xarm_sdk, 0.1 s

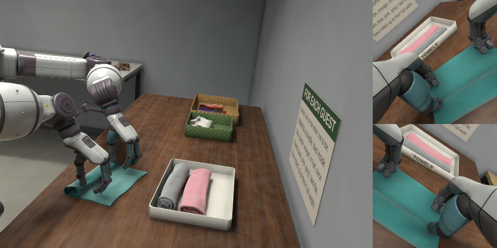R 717 -150 843, -9 3 -100, 99 -11 -9, 32, tips 21 32 153, 30 84 154, 6 84 154. L 753 27 844, -10 0 -100, -96 27 10, 32, tips 21 -32 153, 30 -84 155, 6 -85 154. Base. Camera 1093 -1069 1402, -10 94 -33, 99 14 9
right.set_servo_cartesian([716.8, -150.4, 842.8, -174.8, -1.0, 83.5])
right.set_gripper_position(231)
right.move_thumb(21.4, 31.5, 153.0)
right.move_index(30.0, 84.1, 154.3)
right.move_middle(5.6, 84.4, 154.4)
left.set_servo_cartesian([752.8, 26.7, 843.8, 174.5, -1.4, -105.8])
left.set_gripper_position(229)
left.move_thumb(21.5, -32.0, 153.3)
left.move_index(30.2, -84.3, 154.9)
left.move_middle(6.0, -84.6, 154.3)
base.move(0.0, 0.0, 0.0)

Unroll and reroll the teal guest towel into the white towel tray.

right.set_servo_cartesian([719.3, -150.4, 842.8, -178.2, -0.2, 83.5])
right.move_thumb(21.4, 31.6, 153.1)
right.move_middle(5.6, 84.6, 154.5)
left.set_servo_cartesian([756.2, 26.7, 843.7, 177.9, -0.1, -105.8])
left.set_gripper_position(227)
left.move_thumb(21.5, -32.4, 153.4)
left.move_index(30.2, -84.8, 155.0)
base.move(0.0, -0.1, 0.0)
